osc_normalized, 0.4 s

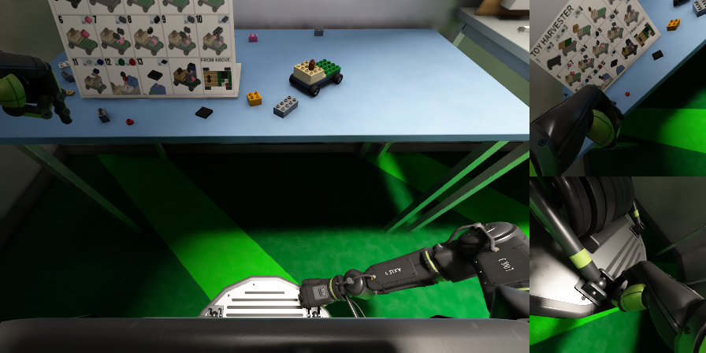R 173 -151 267, 5 1 -100, -13 99 0, 0, tips 24 38 125, 22 64 127, 6 43 74, -10 40 66, -21 39 60. L 398 361 847, 0 -1 -100, -98 18 0, 0, tips 21 -44 80, 18 -47 124, 6 -43 74, -10 -40 66, -22 -38 60. Base. Head 0 54. Camera 93 1 1090, 59 0 -81, 0 -100 0

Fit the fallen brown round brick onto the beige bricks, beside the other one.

[0.040, 0.015, 0.055, 0.000, 0.000, 0.000, 1.00, 0.000, 0.000, 0.000, 0.000, 0.000, 0.000, 0.000, 0.000, 0.000, 0.000, 0.000, 0.000, 0.000, 0.000, 0.000, 0.000, 0.000, 0.000, 0.000, 0.000, 0.000, 1.00, 0.000, 0.000, 0.000, 0.000, 0.000, 0.000, 0.000, 0.000, 0.000, 0.000, 0.000, 0.000, 0.000, 0.000, 0.000, 0.000, 0.000, 0.000, 0.000, 0.000]
